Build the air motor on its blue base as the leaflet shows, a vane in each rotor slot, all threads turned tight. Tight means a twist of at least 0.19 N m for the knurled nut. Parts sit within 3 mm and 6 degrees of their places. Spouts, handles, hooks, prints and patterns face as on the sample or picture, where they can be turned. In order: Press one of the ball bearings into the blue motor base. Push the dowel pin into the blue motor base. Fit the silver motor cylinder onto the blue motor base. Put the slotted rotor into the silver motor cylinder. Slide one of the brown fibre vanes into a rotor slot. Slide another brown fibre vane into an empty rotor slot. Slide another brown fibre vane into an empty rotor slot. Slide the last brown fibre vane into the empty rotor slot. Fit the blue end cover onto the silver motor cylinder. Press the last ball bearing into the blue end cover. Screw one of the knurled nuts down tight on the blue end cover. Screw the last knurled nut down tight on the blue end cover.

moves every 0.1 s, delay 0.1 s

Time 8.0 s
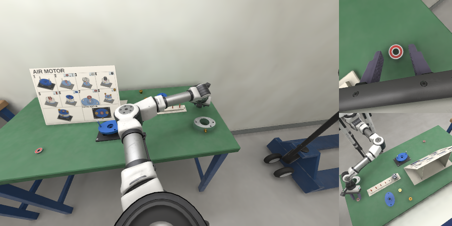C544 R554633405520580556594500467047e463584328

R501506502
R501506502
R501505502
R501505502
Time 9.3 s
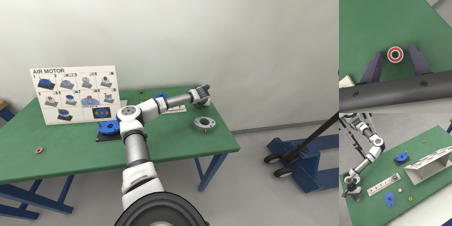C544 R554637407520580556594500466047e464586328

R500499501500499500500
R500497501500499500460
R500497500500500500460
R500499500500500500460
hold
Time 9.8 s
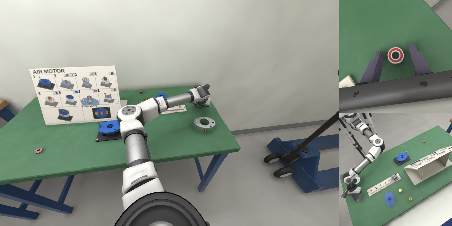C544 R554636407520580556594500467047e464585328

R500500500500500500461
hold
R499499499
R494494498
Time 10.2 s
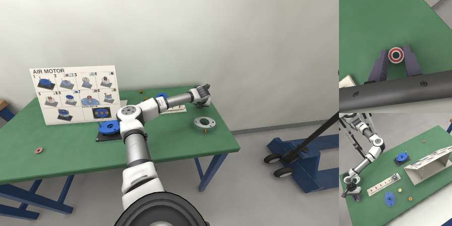C544 R554636407520580556594500467029e464585328

R487487495500498500500
R475480490500496500500
R463476485500494500500
R456475482499493500500
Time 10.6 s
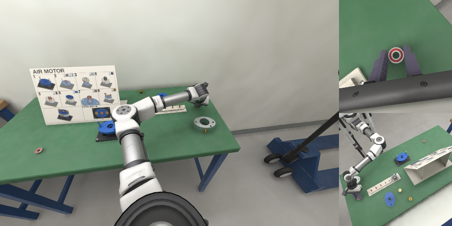C544 R546630404517580557596500471029e455581324

R455474482499492500500
R454475481499492500500
R453476481500492500500
R453477481500492500500
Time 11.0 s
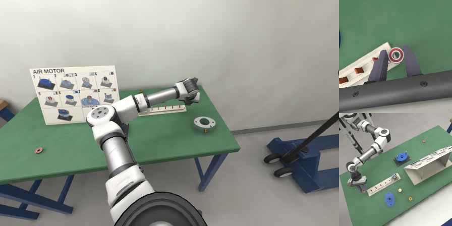C544 R527619396511580559598500482029e441576314

R453477481500492500500
R452478481499492500500
R452479481499492500500
R452480481500491500500
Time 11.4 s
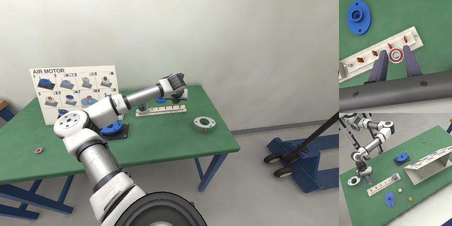C544 R507609388505580559600499493029e428571301

R451481480500491501500
R451482480500492501500
R451483480500492500500
R450485480499492500500
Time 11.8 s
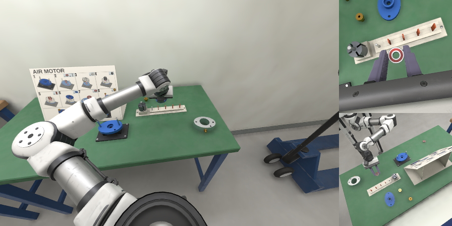C544 R486601380497580560600500505029e418568286

R449486480499492500500
R450488479500492500500
R449491478500491500500
R448494479500491500500
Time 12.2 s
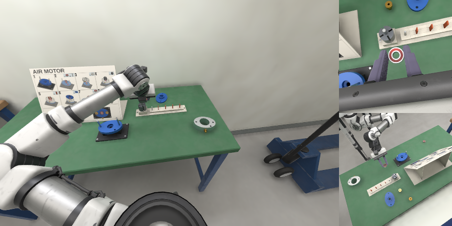C544 R465596372490580559598500517029e411568269

R448498479500492500500
R449503479500492500500
R450509479500492500500
R452518480499492501500
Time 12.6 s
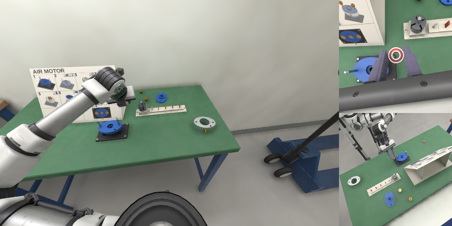C544 R443596363483580557596499529029e408572252

R456526481499491501500
R464533485500492500500
R473537489500493500500
R483534493
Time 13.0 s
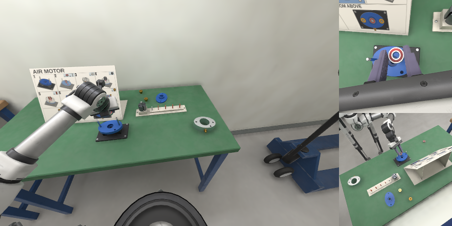C544 R426607356477580555592500540029e407580241

R490527496
R495519498
R497512499
R499506499
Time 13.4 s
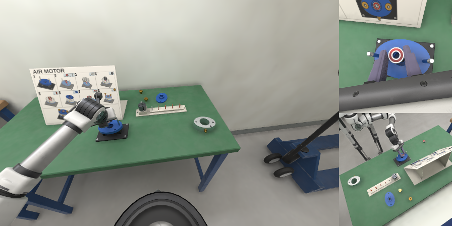C544 R422618355475580554591500542029e407585238

R500503499
hold
hold
hold
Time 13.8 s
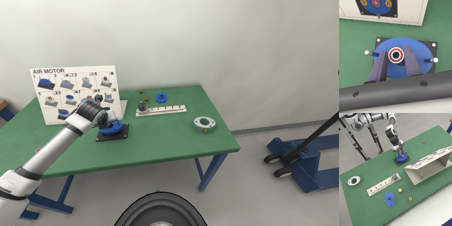C544 R422619354475580554591500542029e407585238

R501500500
R503501500
R505502499
R506502499500501500500
R505502499
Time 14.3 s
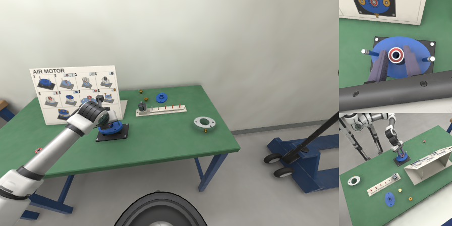C544 R424619354475580554591500542029e407586238

R503504499
R502505500
R501506500
R500506500
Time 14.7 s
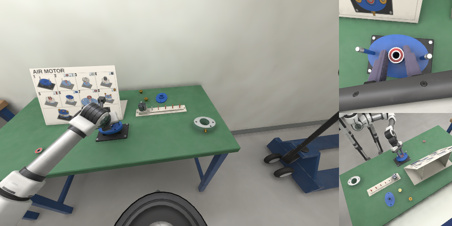C544 R425621354476580554591500541029e408587238

hold
hold
R500500500
hold
hold
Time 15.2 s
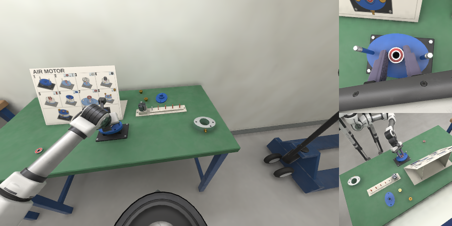C544 R425622354476580554591500541029e408587238

hold
R500500501500500500510
hold
hold
R500500500
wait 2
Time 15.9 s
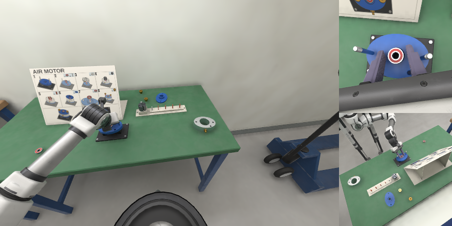C544 R425622354476580554591500541039e408587238

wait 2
R500495500500500500468
R499490501499500499500
R499493500494500497500
R500498499489500495500
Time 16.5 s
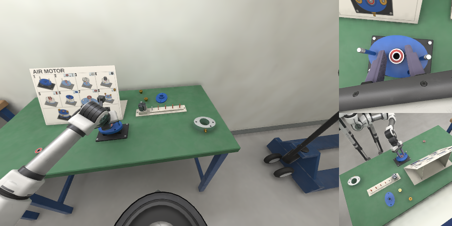C544 R424619354477583551591500541020e407585240

R501501499485500493500
R501502500483500492500
R501502499483500492500
R501501499483500492500
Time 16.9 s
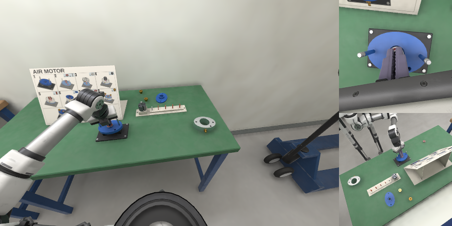C544 R425620353486594530591500541003e407578250

R501501499483500492500
R501501499484500493500
R501501499487500494500
R501500499490500495500
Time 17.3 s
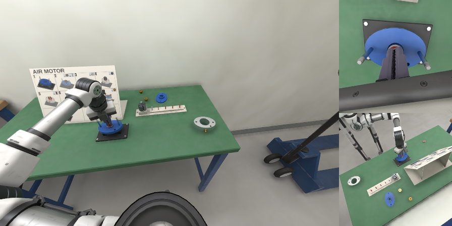C544 R425621353496600508591500541003e409575260

R500500499493500497500
R500500499496500498500
R500500500498500499500
hold
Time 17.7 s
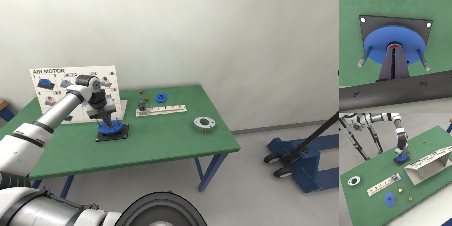C544 R425620353500600501591500541003e409574264

R500501500499500500500
hold
hold
hold
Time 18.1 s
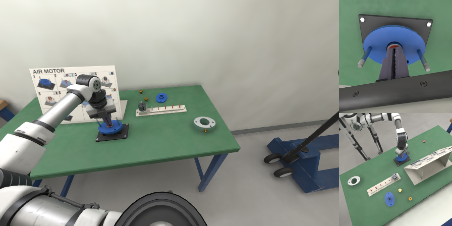C544 R425621353500600500591500541003e410574264

hold
R499502499
R499504499
R499505500
R500506500
R500506500
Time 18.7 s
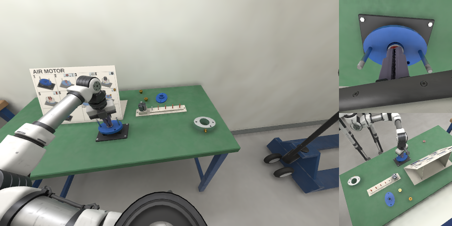C544 R425622353500600500591500541003e409574264

R500509500
R500511500
R500512500
R500512500
